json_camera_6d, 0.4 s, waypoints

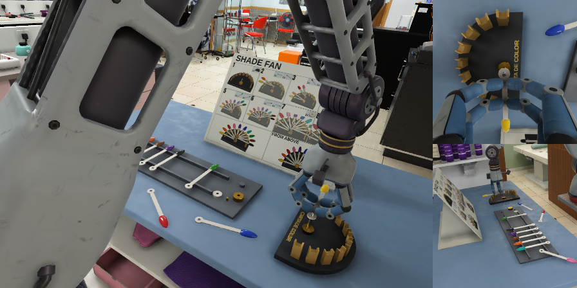R 207 135 591, -6 88 48, -84 -30 44, 4, tips 18 -10 130, 18 10 130, -18 10 130, -18 -10 130. Base. Camera 437, 6 -88 -48
{"arm": {"position": [0.207, 0.135, 0.591], "rotation": [-0.533, 0.377, -0.757, -0.844, -0.302, 0.444], "gripper": 0.004, "thumb": [0.018, -0.010, 0.130], "index": [0.018, 0.010, 0.130], "middle": [-0.018, 0.010, 0.130], "ring": [-0.018, -0.010, 0.130]}, "base": [0.000, 0.000, 0.000]}

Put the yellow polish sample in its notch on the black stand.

{"arm": {"position": [0.206, 0.143, 0.595], "rotation": [-0.533, 0.378, -0.757, -0.844, -0.302, 0.444], "gripper": 0.000, "thumb": [0.018, 0.002, 0.122], "index": [0.018, -0.009, 0.116], "middle": [-0.018, -0.010, 0.117], "ring": [-0.018, 0.009, 0.117]}, "base": [0.000, 0.000, 0.000]}
